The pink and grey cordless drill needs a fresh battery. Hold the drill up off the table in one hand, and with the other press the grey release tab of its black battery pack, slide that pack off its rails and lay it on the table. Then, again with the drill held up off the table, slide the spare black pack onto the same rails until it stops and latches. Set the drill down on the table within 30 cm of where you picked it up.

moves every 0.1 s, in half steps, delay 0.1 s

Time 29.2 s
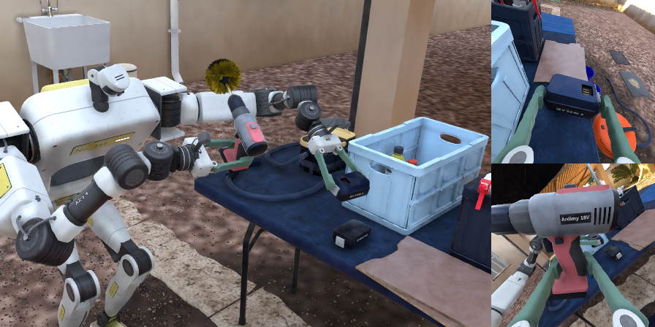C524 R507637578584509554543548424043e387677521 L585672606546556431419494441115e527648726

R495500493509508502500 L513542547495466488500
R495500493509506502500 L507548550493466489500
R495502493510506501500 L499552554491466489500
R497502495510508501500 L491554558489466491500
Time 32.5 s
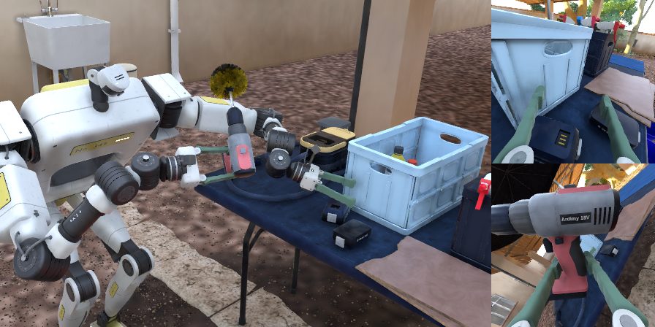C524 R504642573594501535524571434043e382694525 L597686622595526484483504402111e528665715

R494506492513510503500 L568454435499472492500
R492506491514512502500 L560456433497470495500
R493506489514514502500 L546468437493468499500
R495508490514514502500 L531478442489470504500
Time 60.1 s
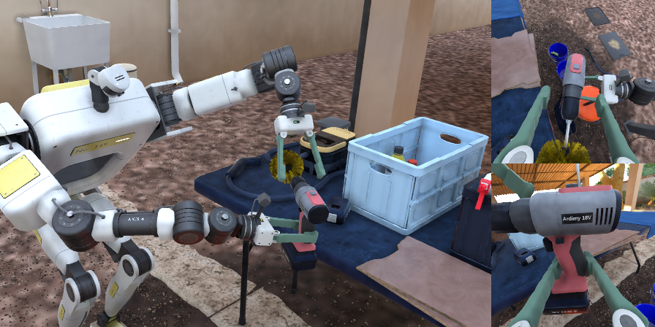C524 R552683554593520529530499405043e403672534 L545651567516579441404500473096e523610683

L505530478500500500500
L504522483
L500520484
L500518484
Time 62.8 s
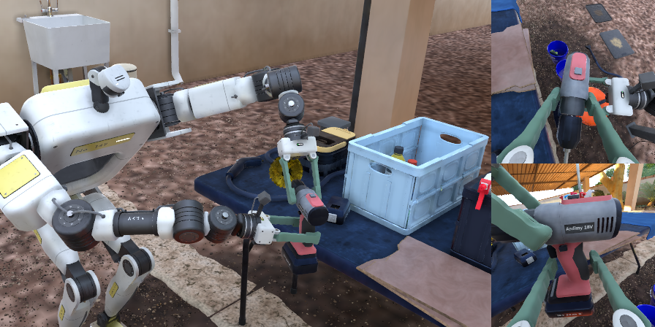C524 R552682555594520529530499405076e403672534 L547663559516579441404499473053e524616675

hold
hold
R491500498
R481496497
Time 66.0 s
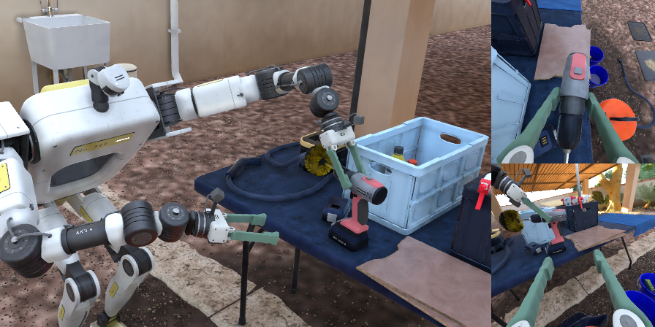C524 R524677546594520528529497404085e378680516 L588666594537578449419500441053e528620696

hold
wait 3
R500500497
hold
hold
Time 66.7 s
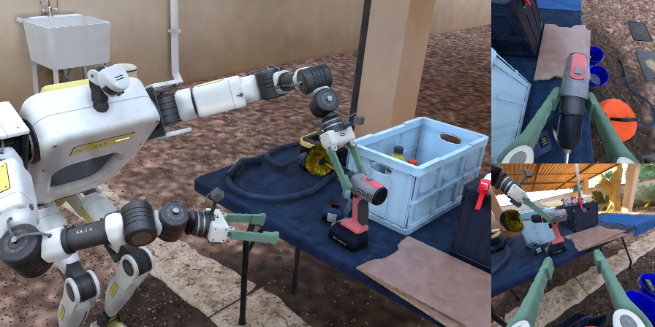C524 R524676546594520528529497404085e378680516 L588666593537578449419500441053e528620696

hold
L498504499500498500540
L498504499500498500540
L498504499500500500540
R500500500 L500504500499500502540
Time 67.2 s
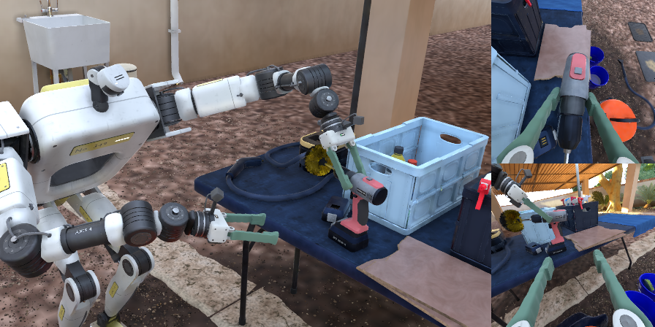C524 R524676546594520528529497404085e378680516 L588666593538578450420500441053e528620696

L500504500499500502540
L500504500500500500540
hold
L500500500
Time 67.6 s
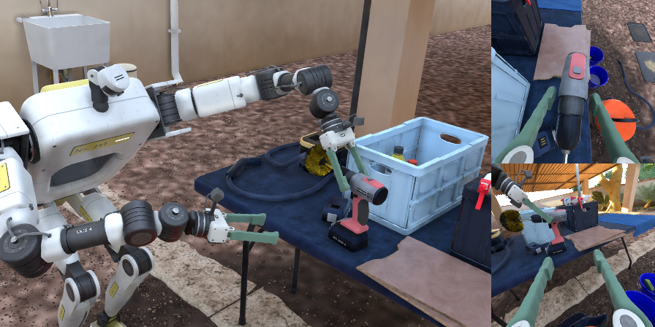C524 R524676546594520528529497404085e378680516 L588666593537578449420500441080e528620696

hold
hold
L497494503
L494484510
L486470520
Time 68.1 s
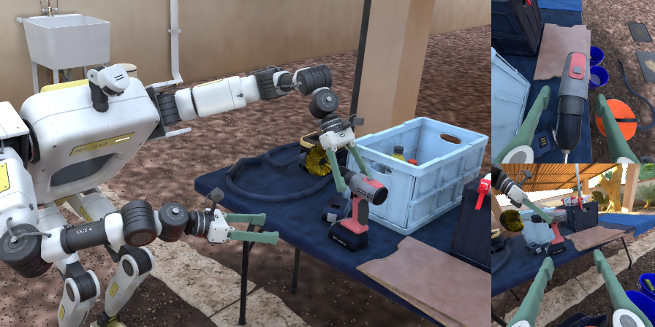C524 R524676546594520528529497404085e378680516 L588666593537578449420500441096e528620697

L478456529
L475446536
L473444538
L473444535
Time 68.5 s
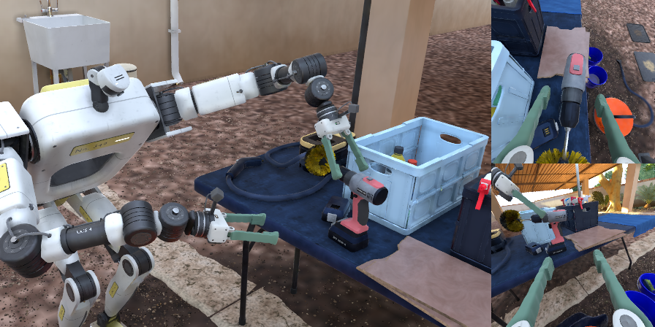C524 R524676546594520528529497404085e378680516 L584657599538577449420500440096e527617702

L475446536
L477452530
L483464523
L491480514
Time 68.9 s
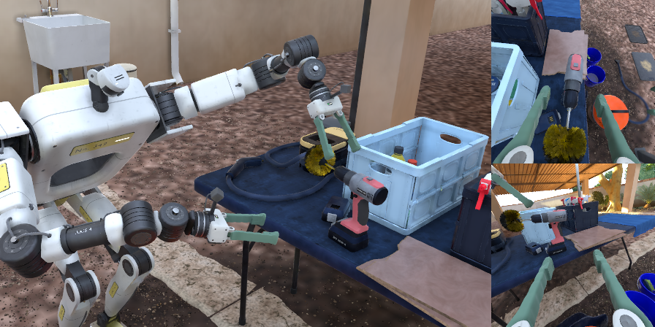C524 R524676546594520528529497404085e378680516 L578646607538577449420500441096e525613707

L496494505
hold
L500500500
hold
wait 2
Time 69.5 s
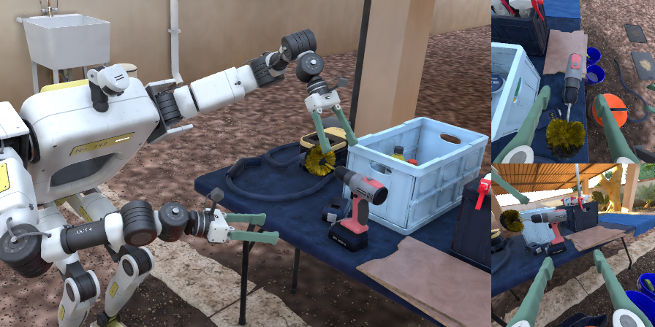C524 R524676546594520528529497404085e378680516 L577643608537578449420500441096e524612708

L504500498
Le497494500
L501502498
hold
hold
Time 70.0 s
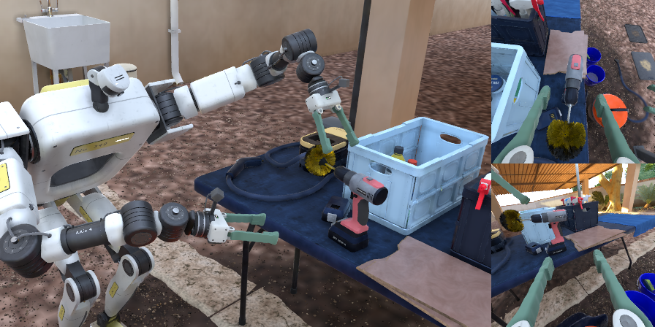C524 R524676546594520528529497404085e378680516 L577643608537578449420500441096e524611708

hold
hold
hold
hold
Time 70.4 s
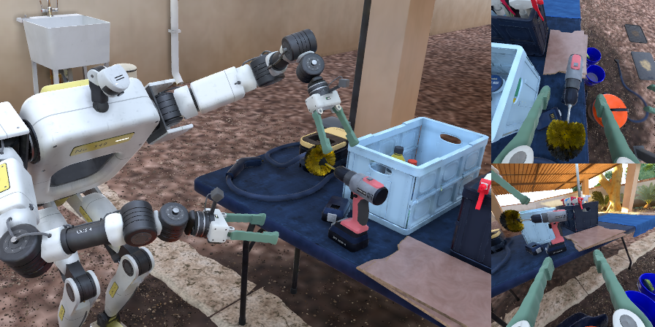C524 R524676546594520528529497404085e378680516 L577643608537578449420500441096e524611708

hold
hold
hold
hold
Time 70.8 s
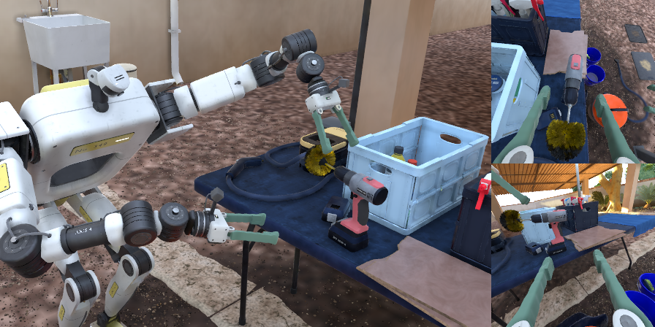C524 R524676546594520528529497404085e378680516 L577643608537578449420500441096e524611708

hold
hold
hold
hold
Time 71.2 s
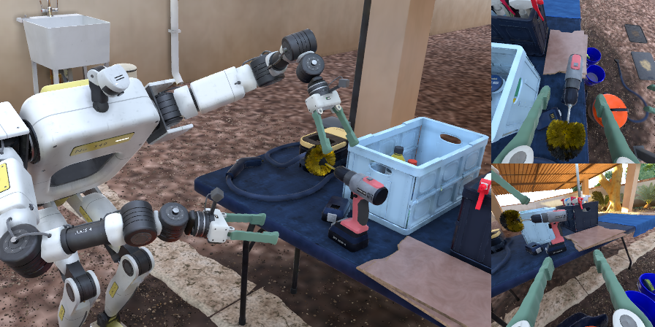C524 R524676546594520528529497404085e378680516 L577643608537578449420500441096e524611708

hold
hold
hold
hold
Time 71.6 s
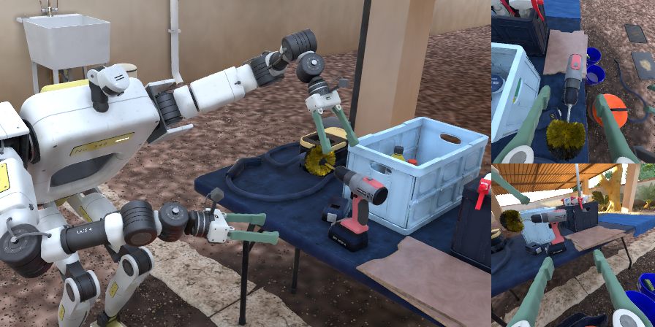C524 R524676546594520528529497404085e378680516 L577643608537578449420500441096e524611708

done
